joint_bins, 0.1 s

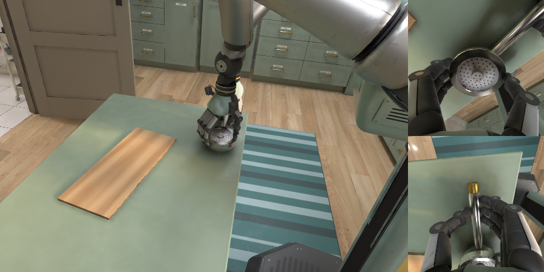R joints 104 33 -128 112 -58 1 -26, 470 -188 820, -1 0 -100, -98 -18 1, 16, tips 0 -18 144, 23 16 146, 0 15 146, -23 15 146. L joints 113 -5 -130 103 -45 14 -116, 445 -32 846, 0 1 -100, -66 -75 -1, 99, tips 0 62 145, 23 -50 147, 0 -55 147, -23 -51 146. Torso joints 702. Base. Camera 243 717 1364, 27 -78 -56, -93 -36 6

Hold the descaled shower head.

128 128 128 128 128 128 128 2 128 128 128 128 128 128 128 128 128 128 128 128 131 125 124 128 133 130 99 171 128 128 128 128 128 128 128 128 128 128 128 128 128 128 128 128
